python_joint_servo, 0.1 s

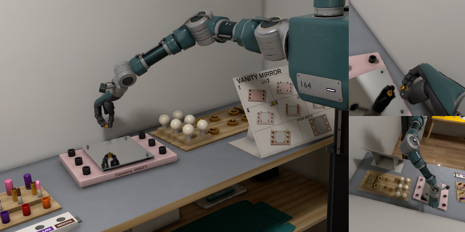R joints 65 96 -97 67 70 -36 59, 324 -775 112, 0 0 -100, 37 -93 0, 14, tips 15 29 125, 23 59 125, 6 59 126, -10 42 56, -22 41 51. Torso joints 749. Base. Camera 1014 718 677, -53 -79 -32, -82 57 -7
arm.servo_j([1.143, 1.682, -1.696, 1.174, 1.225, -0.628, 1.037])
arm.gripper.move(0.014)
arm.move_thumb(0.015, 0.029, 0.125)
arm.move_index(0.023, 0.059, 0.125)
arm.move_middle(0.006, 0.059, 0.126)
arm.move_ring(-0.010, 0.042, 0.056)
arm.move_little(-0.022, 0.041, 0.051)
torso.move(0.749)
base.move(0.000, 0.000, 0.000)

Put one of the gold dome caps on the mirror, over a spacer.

arm.servo_j([1.148, 1.531, -1.660, 1.008, 1.290, -0.635, 0.912])
arm.gripper.move(0.000)
arm.move_thumb(0.016, 0.042, 0.122)
arm.move_index(0.023, 0.055, 0.124)
arm.move_middle(0.006, 0.051, 0.123)
arm.move_ring(-0.011, 0.042, 0.056)
arm.move_little(-0.021, 0.041, 0.052)
